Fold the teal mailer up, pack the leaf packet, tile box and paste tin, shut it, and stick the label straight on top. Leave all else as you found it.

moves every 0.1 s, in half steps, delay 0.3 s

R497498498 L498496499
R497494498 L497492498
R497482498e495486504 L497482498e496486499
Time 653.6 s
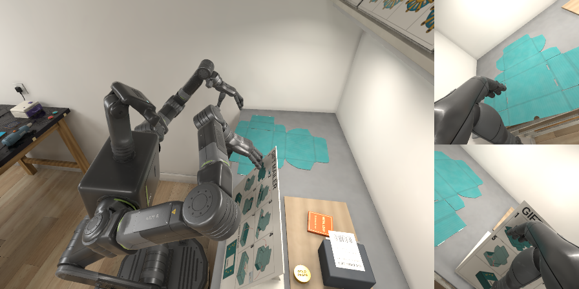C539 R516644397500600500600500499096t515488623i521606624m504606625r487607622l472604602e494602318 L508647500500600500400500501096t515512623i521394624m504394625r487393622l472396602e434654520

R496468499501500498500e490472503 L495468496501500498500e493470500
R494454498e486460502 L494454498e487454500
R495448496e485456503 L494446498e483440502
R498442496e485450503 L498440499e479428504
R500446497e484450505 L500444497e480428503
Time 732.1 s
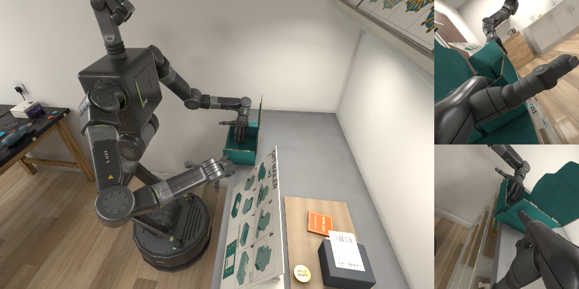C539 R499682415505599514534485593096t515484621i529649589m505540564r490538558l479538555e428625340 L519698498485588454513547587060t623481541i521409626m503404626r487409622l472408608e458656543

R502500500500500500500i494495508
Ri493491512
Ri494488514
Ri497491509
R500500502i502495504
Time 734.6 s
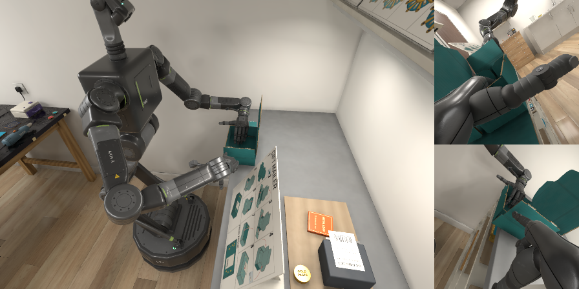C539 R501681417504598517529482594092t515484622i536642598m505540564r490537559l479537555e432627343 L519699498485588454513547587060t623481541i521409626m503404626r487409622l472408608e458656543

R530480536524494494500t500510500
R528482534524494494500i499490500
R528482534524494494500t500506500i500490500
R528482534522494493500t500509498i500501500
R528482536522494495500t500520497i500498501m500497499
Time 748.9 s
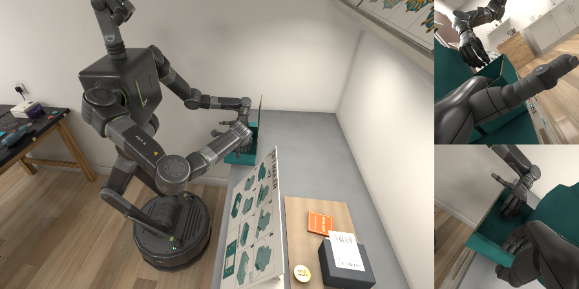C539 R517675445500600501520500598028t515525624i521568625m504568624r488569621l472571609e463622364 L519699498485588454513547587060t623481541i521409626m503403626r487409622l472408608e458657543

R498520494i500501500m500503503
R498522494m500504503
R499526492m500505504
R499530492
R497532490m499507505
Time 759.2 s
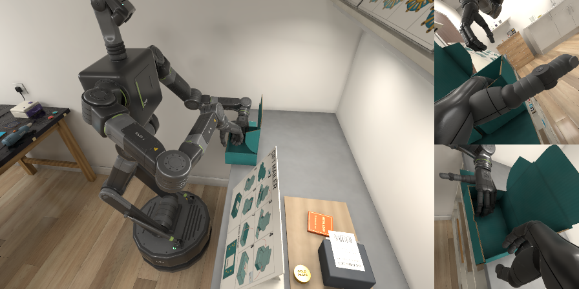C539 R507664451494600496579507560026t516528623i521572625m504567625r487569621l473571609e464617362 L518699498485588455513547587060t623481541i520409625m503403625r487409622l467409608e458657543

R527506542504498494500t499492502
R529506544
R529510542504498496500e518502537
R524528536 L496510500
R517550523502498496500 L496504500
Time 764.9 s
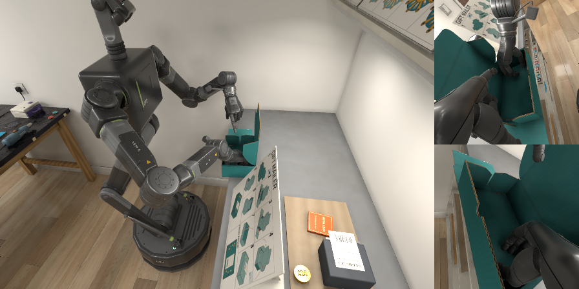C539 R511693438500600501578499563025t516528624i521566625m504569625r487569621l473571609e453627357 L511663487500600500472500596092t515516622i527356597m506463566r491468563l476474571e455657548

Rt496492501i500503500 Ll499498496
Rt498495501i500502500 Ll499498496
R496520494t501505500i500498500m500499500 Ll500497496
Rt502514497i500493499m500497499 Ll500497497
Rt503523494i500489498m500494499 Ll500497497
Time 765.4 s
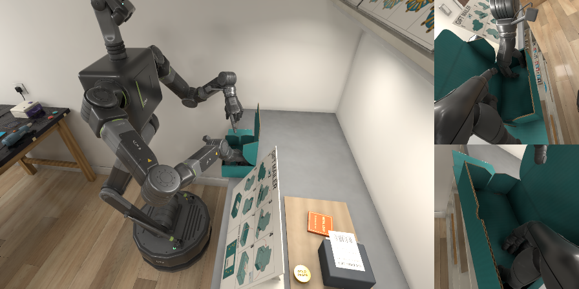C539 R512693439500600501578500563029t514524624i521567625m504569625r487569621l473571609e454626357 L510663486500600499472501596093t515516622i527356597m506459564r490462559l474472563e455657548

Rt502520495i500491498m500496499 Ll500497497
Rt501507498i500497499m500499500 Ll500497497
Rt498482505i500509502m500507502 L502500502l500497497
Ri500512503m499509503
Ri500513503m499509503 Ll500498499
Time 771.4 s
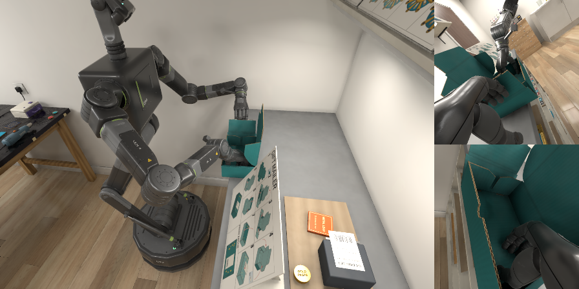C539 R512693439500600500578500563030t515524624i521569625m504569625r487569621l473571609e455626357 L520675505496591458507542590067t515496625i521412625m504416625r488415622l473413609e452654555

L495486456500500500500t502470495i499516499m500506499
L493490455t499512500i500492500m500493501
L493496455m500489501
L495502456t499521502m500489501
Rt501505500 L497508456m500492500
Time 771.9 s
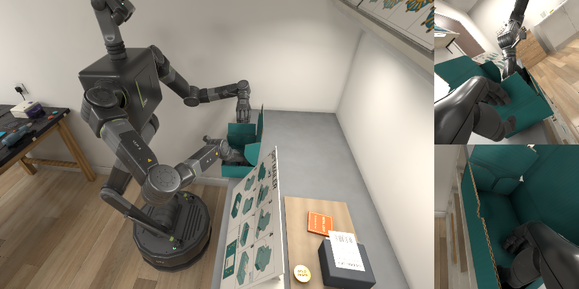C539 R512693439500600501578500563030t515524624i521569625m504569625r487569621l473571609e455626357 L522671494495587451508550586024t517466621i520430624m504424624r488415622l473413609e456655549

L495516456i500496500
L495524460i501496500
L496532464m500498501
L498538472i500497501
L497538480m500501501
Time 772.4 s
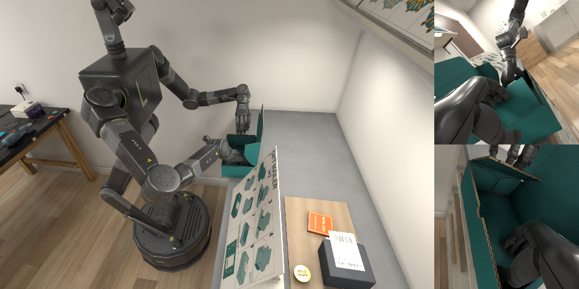C539 R512693439500600501578500563030t515524625i521569626m504568625r487569621l473571609e455626357 L520673484495587450508550586061t515491624i521417625m504412625r488415622l473413609e456657544

L499526490i500501500m500502500
L500512496t500497500i500500499m500499500r500501500l500502500
Lt500491500i500502500m500501500r500502500
Lm500502500
Rt500505499 Lt500491500l500501500
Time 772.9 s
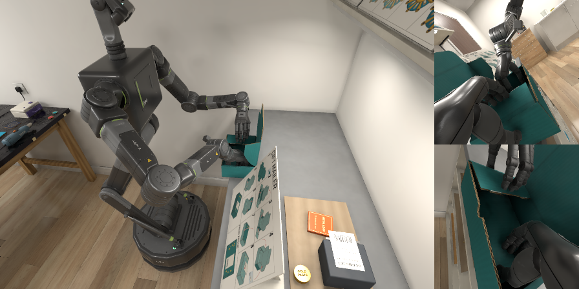C539 R512693439500600501578500563029t515525625i521569626m504568625r487569621l473571609e455626357 L519680478495587450508550586064t515492624i521414626m504412626r488415622l473413609e454659540

L502504498506500500500i500503500
L504512498518500499500
L504516496528500498500
L502516496530500496500t500495500m500502500
Ri500499499 L502512496528500496500t500495500i500505500m500504500r500502500l500501500
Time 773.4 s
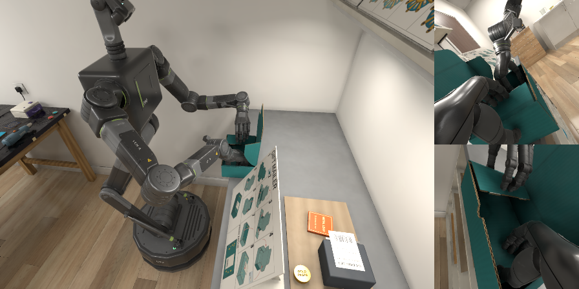C539 R512693439500600501578500563030t515524624i521569625m504568625r487569621l473571609e455626357 L519681479495588453508547588060t515488624i521414626m504412626r488417622l473416609e454659540

L502508498524500497500t500495500i500505500r500503500l500502500
L502508500522500497500t500495500i500505500m500503500r500504500l500503500
L502508502520500497500t500494499m500503499l500503500
Rt501504500i500501501 L504508502516500499500i500505499m500503499r500503500l500503500e506498494
Lt500495499m500503499r500503500
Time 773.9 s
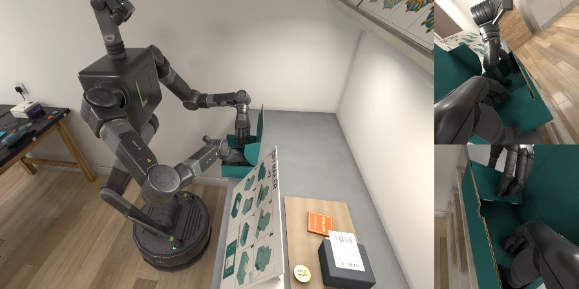C539 R512693439500600500578500563028t515525624i521568625m504569625r487569621l473571609e454626357 L520684479498597475510525596052t515484625i521418626m504415626r488419622l473417609e457657542

Rm499500501 L502502500i499506500m500503500r500503500l500502500
Rt501504500 Lt500496500m500503500r500501500l500502500
Lt500495500r500501500
Rm500501500
Rt501504500 L502502500502500500500t500494499i500505499m500502500l500501500
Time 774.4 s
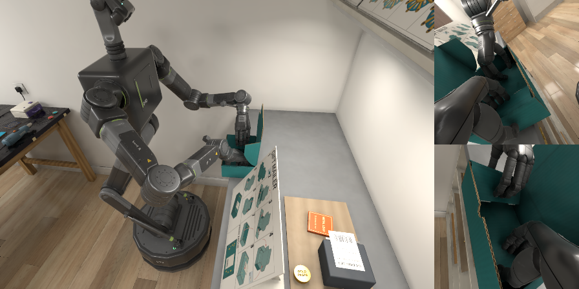C539 R512693439500600501578500563028t515525624i521568625m504568625r487569621l473571609e455626357 L520685479499599484510516598046t515480624i521421625m504419625r488423622l473421609e459657541

L502504502508500498500r500501500l500502500
Ri500502500 L502506502516500499500
Rt501503500 L504506502520500499500
L504506502520500499500
L504504504518500497500i500504500m500502500r500501500
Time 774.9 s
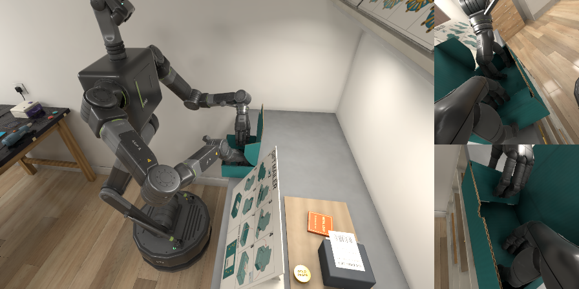C539 R512693439500600500578500563028t515526624i521568625m504569625r487569621l473571609e455626357 L520685480499599488510512599042t515479624i521422625m504420625r488423622l473424609e459657541

Ri501501501 L502504504518500497500l500501500
Rt501502500 Lt500497500m500502500
L504502502t500497500m500502500r500501500l500501500
Lt500497500i500504500m500502500l500502500
Ri500502500 Lm500502500r500501500
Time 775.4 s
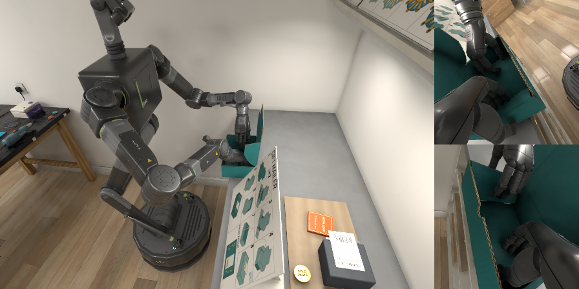C539 R512693439500600500578500563028t515525624i521569625m504569625r487569621l473571609e455626357 L520686481501600504510496599037t515475623i521424625m504422625r488424622l473425609e462655541

L502500502i500504500m500503500
Lt500497500i500505500r500501500l500501500
Rt500502500 L502502502504500500500r500501500l500501500
L502504504510500499500t500497499i500505499m500503499r500501500l500502500
Rt500501500 L502504504514500499500t500496499i500505499r500501500l500502500
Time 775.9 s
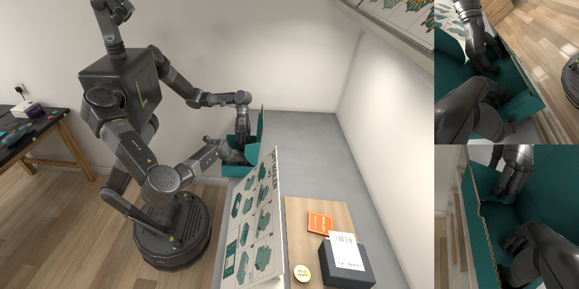C539 R512693439500600501578500563029t515525624i521569625m504569625r487569621l473571609e455626357 L520686481501600504510495599034t515473623i521425626m504424625r488425622l472427609e462655541

Ri499502500 L502502506512500499500m500503500r500501500
L502502506510500501500t500498500r500501500
L502502506510500499500i500505499
Ri500501501 L502500504508500498500t500499500r500501500l500501500
Rm501500500 L502500504t500499500m500502500r500501500
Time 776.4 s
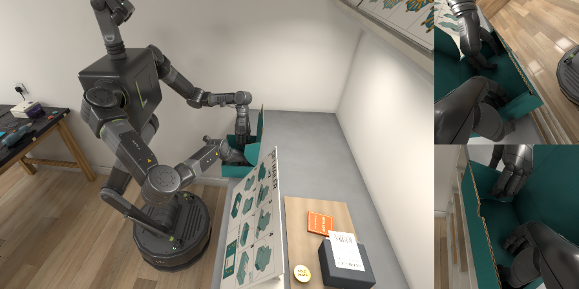C539 R512693439500600501578500563029t515525624i521569625m504569625r487569621l473571609e455626357 L520687482502599513510487599028t515469623i521427625m504426625r488426622l472429609e464654540

Lt500499500r500501500l500501500
L502500502t500499500r500501500
Lt500499500m500503499l500501500
Rm499500500 Li500504500r500501500
hold
Lt500499500i500504500r500501500l500501500
Li499505499
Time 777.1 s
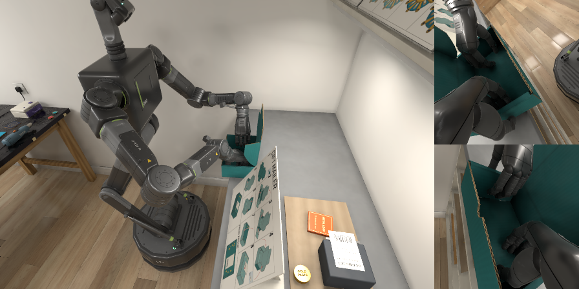C539 R512693439500600501578499563029t515525624i521569626m505569625r487569621l473571609e455626357 L520687483502599517510483598025t516467623i521428625m504427625r488428622l472431609e465653540

Ri501501500 Lm500503500r500502499
hold
Rt499501500
Lr499500500
hold
Rt499501501
Rt498501501
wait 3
Ri499500500
Rt499500500
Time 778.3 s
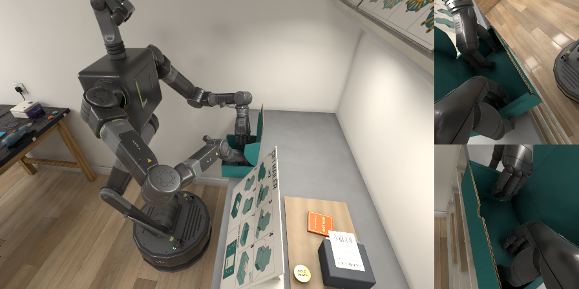C539 R512693439499600500578500563029t515525625i522569625m504569625r487569621l473571609e455626357 L520687483502599517510483598024t516467623i521429625m504428626r487429621l472432609e464653540

Ri500499500
Ri500499500
hold
hold
hold
Rt500500499
Rt500500499
Rt500501500
hold
Lm500503499
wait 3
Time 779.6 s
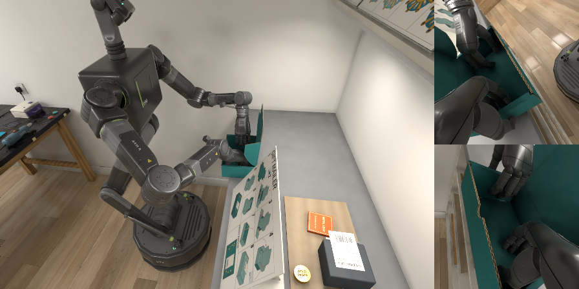C539 R512693439500600501578499563029t515524624i521569625m504569625r487569621l473571609e455626357 L520687483502599517510483598024t516467623i521429625m504428625r487429621l472432609e465653540

hold
Rt501501501
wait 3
L502498504494500502500
L502498506488500501500
L502498506484498503500t499498499l501501500
L502496506482500503500t500498500
L502496504482500503500
L502496504482500501500t500498499i500505499
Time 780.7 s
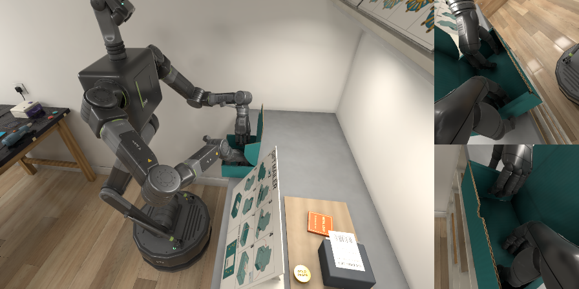C539 R512693439499600501578500563029t515525625i521569625m504569625r487569621l473571609e455626357 L520687483502599512510488599023t516467623i521429625m504428625r487429621l472432609e464654541

L502496504482500501500t500496499i500506499m500503499l500501500
L502498504482500501500t501495498r501501500
L502498502t501494498
Lt501494498i500506499m500503500
Ri500501500 Lt500493499i500507499r500501500
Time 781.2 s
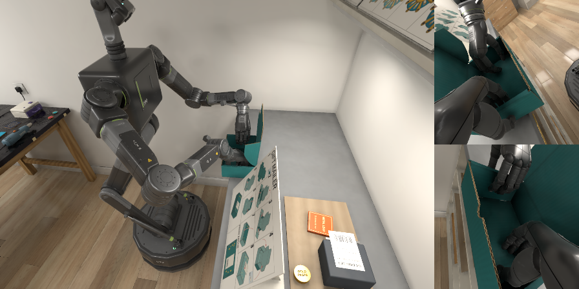C539 R512693439499600500578500563029t515525625i521569625m504569625r487569621l473571609e455626357 L520686483500600497510503599020t515465623i521431625m504430625r487429621l473433609e461655543

Lt501492498
Rt501501500 Lt501490497i500508498m500504499r500501500l500501500
Lt501488496i500509498m500505499r500501500l500502500
Lt501487495i500510497r500502500
Lt501486495i499510497m501505498
Lt501485494i499511497m501506498r500502500l500501500
Ri501501500 Lt501484494
Lt501487496i500509498m500504499
L500502496506500500500t500496499i500503500m500501500r500501500
L500506492510500501500t500501500i500499500m500499500r500499500l500499500
Ri500500501 L499508488514500499500t500501500i500498500m500498500r500498500l500498500
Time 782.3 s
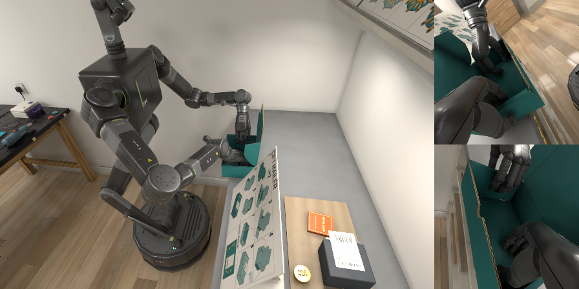C539 R512693439500600500578500563029t515525624i521569625m504569625r487569621l473571609e455626357 L520686483500600493510507599016t516464623i521433625m504432625r488432621l472435609e460655543

L499512488514500499500t500501500i500497500m500497500r500497500l500497500
Ri499500501 L499512490512500499500t500500499i500498500m500497500r500497500l500497500
Rt500501500i499501500 L498514494508500500500t500501499i500496500m500496500r500496500l500496500
L498514496506500500500r500499500
L500514496506500500500i500498499m500497500
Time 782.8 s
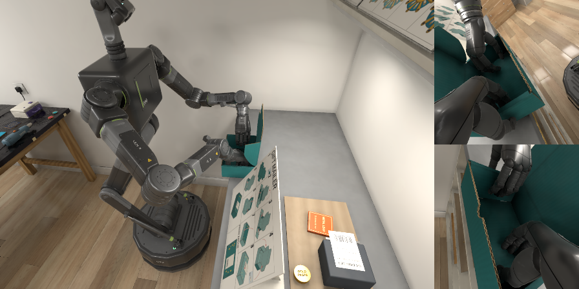C539 R512693439500600501578500563029t515524625i522568626m504569625r487569621l473571609e455626357 L520688482501600503510497599025t515470624i521430626m504429625r488430622l473433609e462655542

Rt501501500 L500512498
L500512498504500500500t501497500
Lt501496499m500501500r500501500
L500504498502500500500t500503501i500500501m500502500r499500500l500496500
Lt500500501i500499501m500501500l500498500
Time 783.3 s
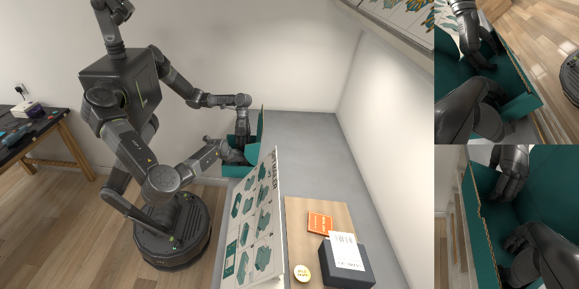C539 R512693439500600501577500563029t514525624i521569625m504569625r487569621l473571609e455626357 L520690481501600507510493599032t515472623i521427625m504425625r488428622l473430609e462655541

L502502500t500495499i500502500m500501500r500501500
Lt501489497i500504499m500501499
Rt502501500 Lt502481494i500509498m500504499r501503500
L502500500t503469487i499516496m500508497r500505499
L500498500t504463482i499519495m500510497r500507498
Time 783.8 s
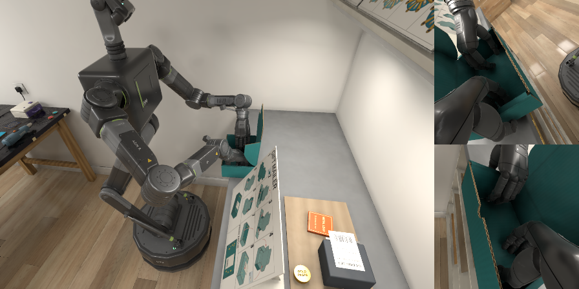C539 R512693439500600501577500563029t514524624i521569625m504569625r487569621l473571609e455626357 L520691481501600509510491599031t515472624i521427625m504426625r487428622l473427609e462655540

Rt502502500 Lr500507498
Rt502503501i500502501 L500498498t505464482i500519494m500510498l500503500
L500496494t505466482i500518494m500509498r501505499l500505500
L499496492t505468483r500504499l500505500
Rt503504500i501503500 L499494488t505470484i500514495m500506498r500502500l500505500
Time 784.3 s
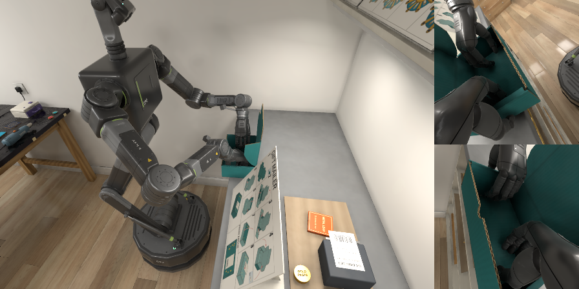C539 R512693439500600501577500563030t514524624i521568625m504569625r487569621l473571609e455626357 L520692483501600509510491599014t515463622i520435624m504433623r487433620l473428609e462655541

L500494492498502500500i500516494m501507498
L500492496492502500500i499517494m501508498r500502500l500503500
L500492498490500501500i499518493m500509497r500503500
L500492498488500501500t504470484i499519493m500510497r500504499l500502500
Rt501499500 L500492498488500501500t504470483
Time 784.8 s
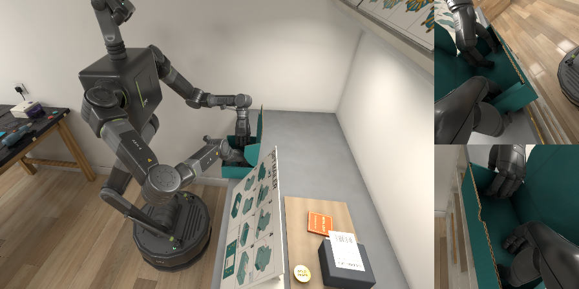C539 R512693439500600500578500563027t516527624i521569625m504569625r487569621l473571609e455626357 L521692483501600508510492599004t516457621i522438624m504437623r488436620l472435609e462655541

L500492500488500501500r501505499l500502500
Ri499501501 L500490500488500501500t504469482i498519492m500510496l500503499
Rt500499501 L502490500488500501500
Rt500499501 L502492500
Rt501499501i500503501 L502494500496498500500r500506498l501503499
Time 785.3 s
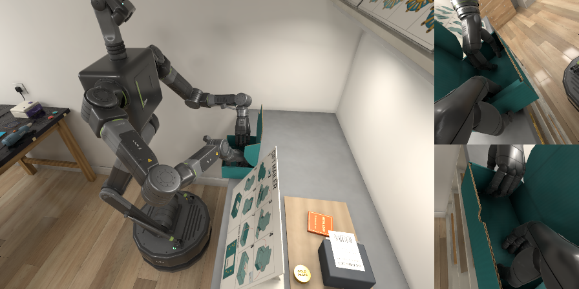C539 R512693439500600501578500563028t516526624i522569625m504569625r487569621l473571609e455626357 L520691483499600498510502599003t516457621i522439624m504438624r488437621l472437610e460655542

hold
hold
Rt501498500 L502498498t503476488i499515494m501508496l501502500
L500500498t502481492i499512496m501507497r500505498
Rt500497500 L500502500t501485494i499511496m500506497
L500502500t501487495i500509497m500505498r500504498
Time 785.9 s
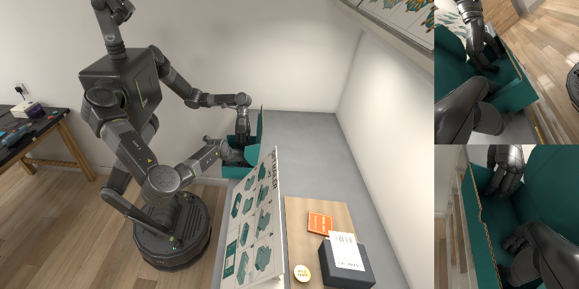C539 R512692439500600501577499563028t515526625i521568625m504569625r487569621l473571609e454626357 L520691483499600494511506599003t516457621i521439624m504438624r488437621l472436609e459656543

Rt500497501i500503500 L500504500t501488495i500508497m500504498
L500504500t501490496i500507497
Rt500496501 L500504500t500491497i499507498r501503499
Ri500503501 Lt500492497i500506498m500503498
Li500506498
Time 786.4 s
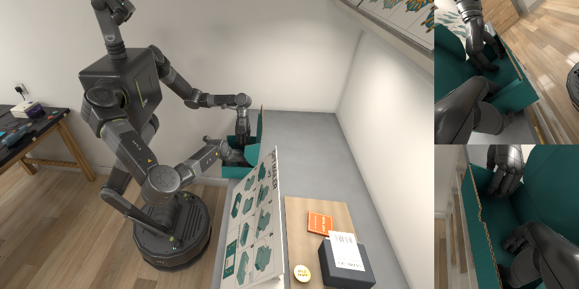C539 R512693439500600501578499563028t515526624i521569625m504569625r487569621l473571609e454626357 L520692483499600494510506599004t515458622i521439625m504438624r487437621l473437609e459656543

Rt500495502 L500504500t500492497m500503499
Rt500494502i500503501 Li499505498
Lt500496499i500503500m500502500r500501499l500501500
Lt500499500i501500500m500500499r500499500l500499500
Rt500493501i500502500 Lt500501500i500499500m500499500
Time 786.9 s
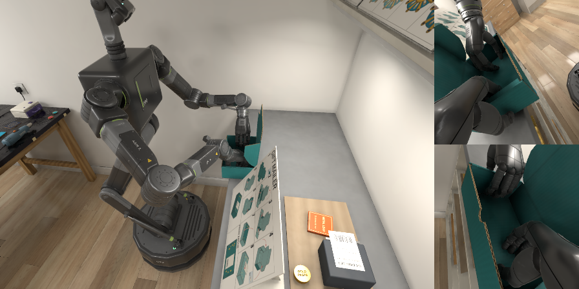C539 R512693439500600501578499563028t515526624i521569625m504569625r487569621l473571609e455626357 L520692483499600493510507599005t515458622i521439624m504438624r488437621l473437609e459656543

Lt500501500i500498500m500498500r500498500l500498500
Rt500493501 Lt500502500i500498500m500498500r500498500l500498500
Rt500492501 Lt500503500i500497500m500497500r500497500l500497500
Lt500511501i500494500m500494500r500495500l500494500
Lt500512501r500497501
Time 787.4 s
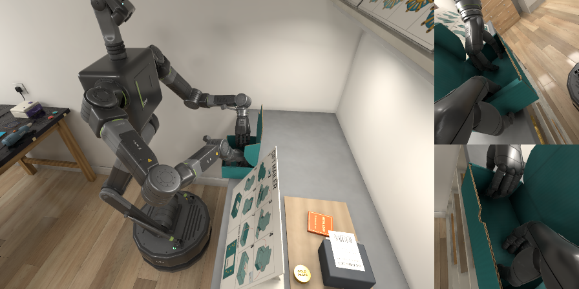C539 R512693439500600501578500563028t515526624i521569625m504569625r487569621l473571609e455626357 L520692483499600493510507599009t515460623i521437625m504436624r488436621l473435609e459656543

Lt500510501i500498500m500498501
Lm500501501
Rt499492501
Lt500502500
L502488500
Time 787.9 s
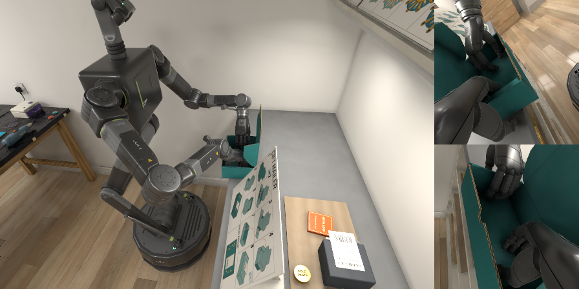C539 R512693439500600501578500563028t515526624i521569625m504569625r487569621l473571609e455626357 L520692483499600493510507599027t515472624i521431625m504430625r488431622l473429609e459656543

L502466500
Rt499492502i501502501 L504450498
L504444498
Rt499491502 L504444500
Rt499491501 L506446502502500500500
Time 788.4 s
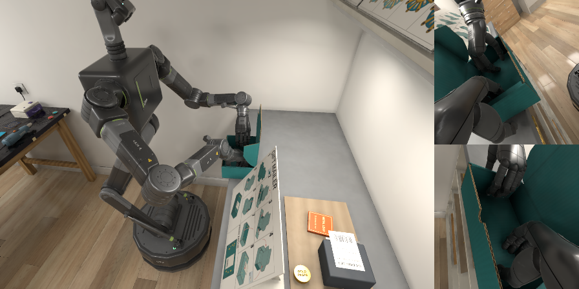C539 R512693439500600501578500563029t515525624i521569625m504569625r487569621l473571609e455626357 L521688483499600493510507599029t515475624i521431625m504431625r488431622l473429609e459656543

L510452507506500500500
Ri500501500 L511460511510500499500
Rt499491501 L509472511510500499500e518488497
Ri499502500 L506486506
hold
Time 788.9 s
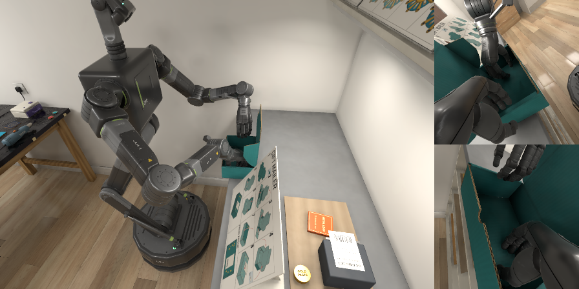C539 R512693439500600501578499563029t515525624i522569626m504569625r487569621l473571609e455626357 L522675484500600496510504599029t515475624i521431625m504431625r488431622l473429609e464652544

hold
Ri500501500
hold
hold
L498498498
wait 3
L498512500
L498522500
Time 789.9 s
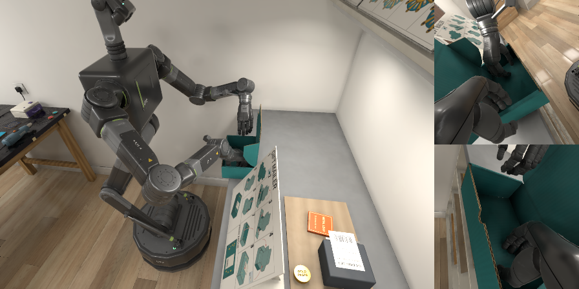C539 R512693439500600501578500563029t515525624i521569625m504569625r487569621l473571609e455626358 L523673486500600499510501600029t515475624i521431625m504431625r488431622l473429609e466651544

L500522500502500500500
L500512500
Ri500500501 L500514502m500499501
Rt500491501 L500518502m500498502
L502522504m500497502
L502524506m499496503
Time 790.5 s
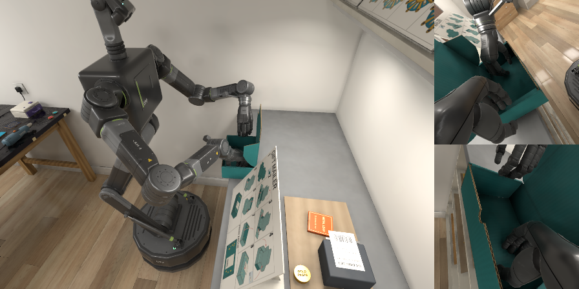C539 R512693439500600501578500563029t515525624i521570625m504569625r487569621l473571609e455626358 L523675485500600500510500599028t515475624i521431625m504433624r488431622l473429609e465651544

L500526506
Ri500499499 L502530508m499495505
L502532508i500500501
Rt500494501 L501534510m499494506
L501534510m499493506
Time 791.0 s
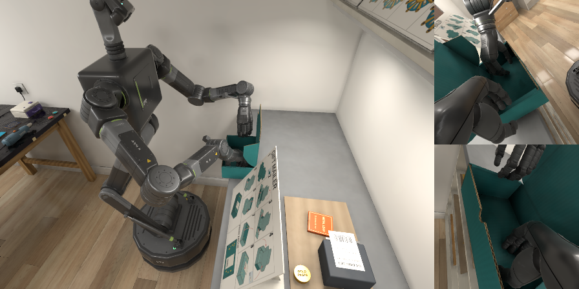C539 R512693439501600501578498563031t515523624i521570626m504569625r487569621l473571609e454626357 L523676485501600498510502599028t515475624i521431625m504434622r488431622l473429609e465652544

Rt501495501 Lm499492507
Lm499491508
Rt501497501 Lm499490508
Lm499489509
Rt501498501 L501530510m499488509
L502522508
Rt501499501 L502516508m499487507
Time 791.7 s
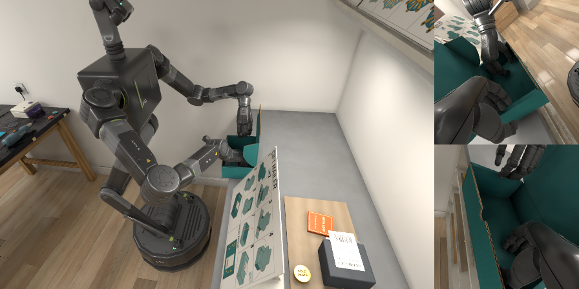C539 R512693439500600500578500563032t515522624i521568625m504569625r487569621l473571609e455626358 L523677485502600497510503599027t515475624i521431626m504435622r488431622l473429609e465652544

L502508504m499486506
Rt501501501i500501501 L500494502
L500472500m499487504
Rt502503501i500501500 L500464498m500495501
L502472498m501506497
